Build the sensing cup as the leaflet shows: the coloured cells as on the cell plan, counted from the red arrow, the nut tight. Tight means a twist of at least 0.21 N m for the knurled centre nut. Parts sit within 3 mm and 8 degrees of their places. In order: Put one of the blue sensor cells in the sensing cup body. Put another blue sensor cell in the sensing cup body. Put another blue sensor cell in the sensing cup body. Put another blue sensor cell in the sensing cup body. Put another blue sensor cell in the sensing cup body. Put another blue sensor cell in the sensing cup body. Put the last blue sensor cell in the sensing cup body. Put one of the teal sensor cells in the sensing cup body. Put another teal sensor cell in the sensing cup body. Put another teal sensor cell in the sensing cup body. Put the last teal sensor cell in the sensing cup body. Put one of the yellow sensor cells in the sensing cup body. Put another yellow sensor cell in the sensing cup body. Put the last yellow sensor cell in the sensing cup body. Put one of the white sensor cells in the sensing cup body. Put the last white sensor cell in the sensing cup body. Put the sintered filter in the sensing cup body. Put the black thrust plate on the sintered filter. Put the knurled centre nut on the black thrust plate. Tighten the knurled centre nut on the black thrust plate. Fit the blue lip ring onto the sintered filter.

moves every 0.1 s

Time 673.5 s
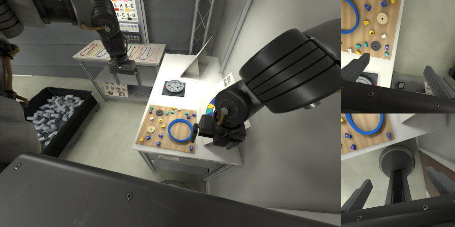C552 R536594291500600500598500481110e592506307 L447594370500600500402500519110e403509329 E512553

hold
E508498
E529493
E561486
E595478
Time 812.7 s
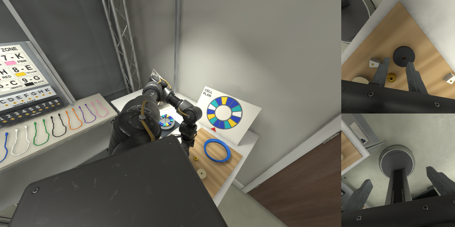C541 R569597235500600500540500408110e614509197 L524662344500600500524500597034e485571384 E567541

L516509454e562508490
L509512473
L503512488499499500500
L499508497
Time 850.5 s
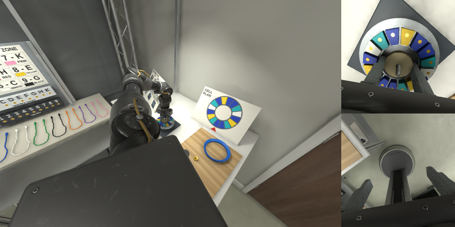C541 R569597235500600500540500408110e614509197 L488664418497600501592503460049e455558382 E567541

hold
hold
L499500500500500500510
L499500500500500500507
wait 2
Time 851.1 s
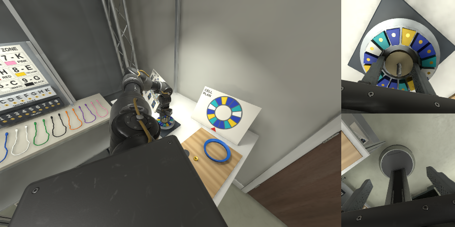C541 R569597235500600500540500408110e614509197 L488664418497600501592503461054e455558382 E567541

L501498500
L501488499
L504477495500500499513
L511470479
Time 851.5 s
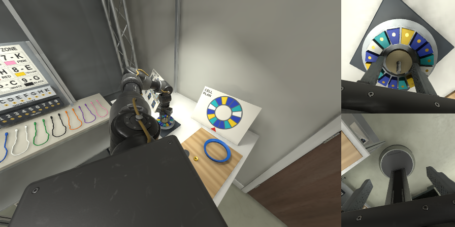C541 R569597235500600500540500408110e614509197 L488660418497600501592503461057e453557381 E567541

L520474461
L528487447
L532500440
L535508436499500499500
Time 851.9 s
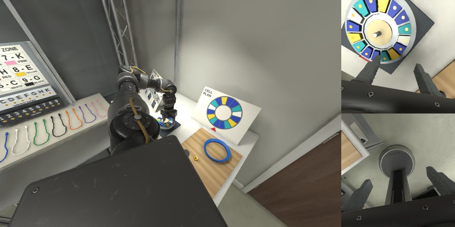C541 R569597235500600500540500408110e614509197 L498654400498600501592503461068e450555381 E567541

L535509436
L534509435
L534509434499500499500
L534509435e543513508
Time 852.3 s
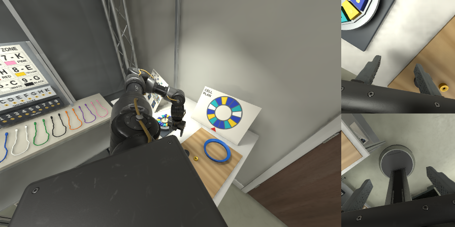C541 R569597235500600500540500408110e614509197 L511658376499600501592501461068e460559383 E567541

L534510437e550515507
L531514444e553518504
L524519453499500500500e547521500
L515521471e532518498
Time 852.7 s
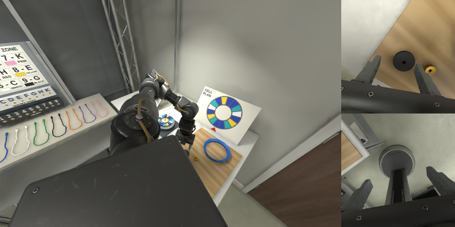C541 R569597235500600500540500408110e614509197 L523663354500600501592500461068e479566385 E567541

L506519487e516512498
L501512497
hold
hold
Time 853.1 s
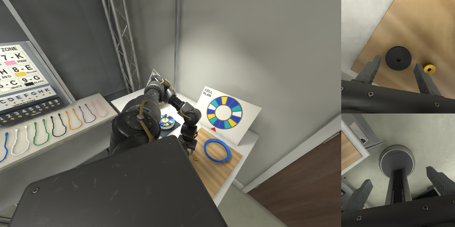C541 R569597235500600500540500408110e614509197 L525668351500600500592500461068e484569384 E567541

L500500500
hold
L500506500
L500514500500500499500
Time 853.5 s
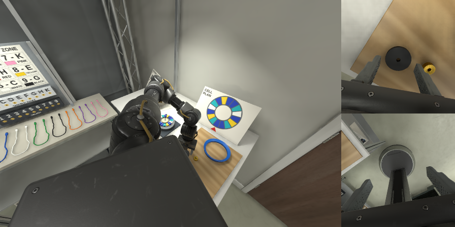C541 R569597235500600500540500408110e614509197 L525669351500600500592500461068e483569384 E567541

L500516499
L501512499500500500482
L501505499500500500500
hold
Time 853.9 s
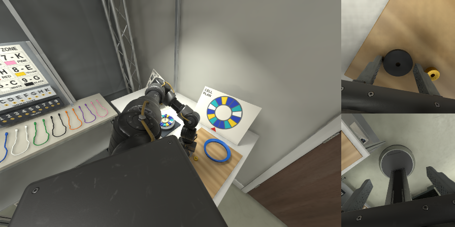C541 R569597235500600500540500408110e614509197 L525673351500600500592500461065e485572384 E567541

hold
hold
L499493501
L500482501
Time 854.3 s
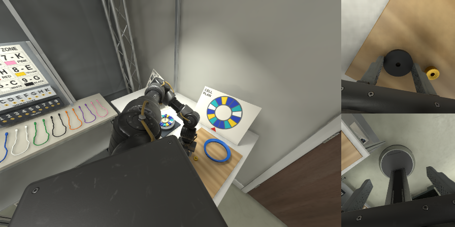C541 R569597235500600500540500408110e614509197 L525672351501600500592500461057e484572384 E567541

L496469509
L489459521
L479462539
L471473553
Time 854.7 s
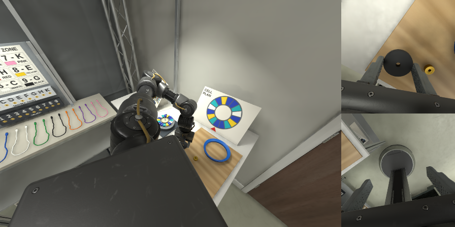C541 R569597235500600500540500408110e614509197 L520658361501600500592499461057e473563385 E567541

L467485561
L467489564
L467489564
L467488564
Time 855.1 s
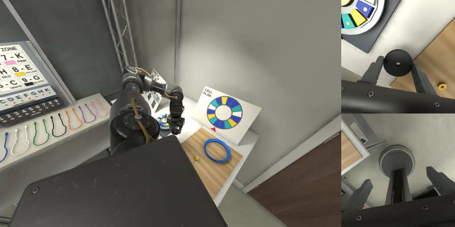C541 R569597235500600500540500408110e614509197 L507653385501600499592499461057e454557382 E567541

L467487563
L466487564
L467488561
L470490557
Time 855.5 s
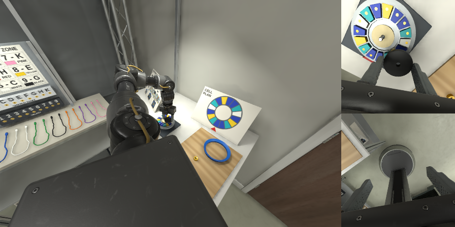C541 R569597235500600500540500408110e614509197 L494649409501600499592499461057e447554380 E567541

L478497542
L487506525
L495510511
hold
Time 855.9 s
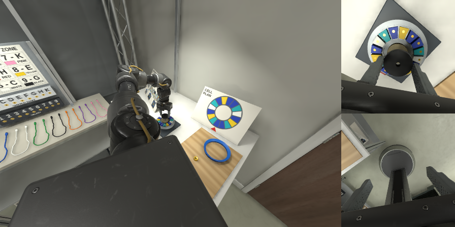C541 R569597235500600500540500408110e614509197 L489650418501600500592499461057e448554380 E567541

hold
hold
hold
L500501499
L501504500
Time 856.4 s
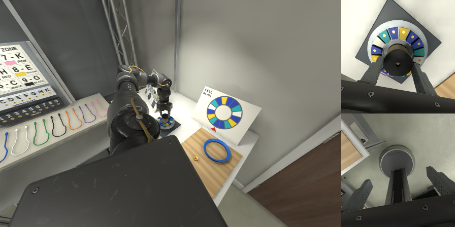C541 R569597235500600500540500408110e614509197 L489651418500600500592500461057e449554381 E567541

L501506500
L501506500
L500506500
L500506500
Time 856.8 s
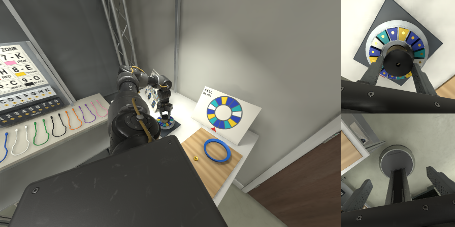C541 R569597235500600500540500408110e614509197 L489653418501600500592500461057e450555381 E567541

L500499500
hold
hold
hold
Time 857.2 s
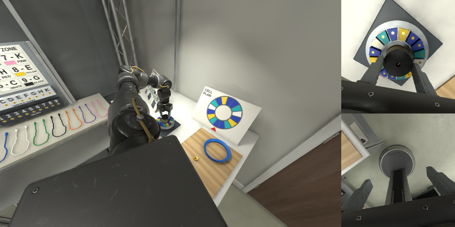C541 R569597235500600500540500408110e614509197 L489653418500600500592500461057e450555381 E567541

hold
hold
L499496499500500501500
L499493500
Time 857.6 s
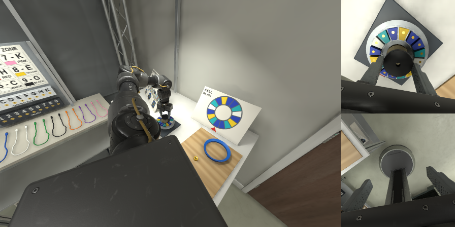C541 R569597235500600500540500408110e614509197 L489652418500600500592500461057e450555381 E567541

L499493500
hold
hold
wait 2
L501501500
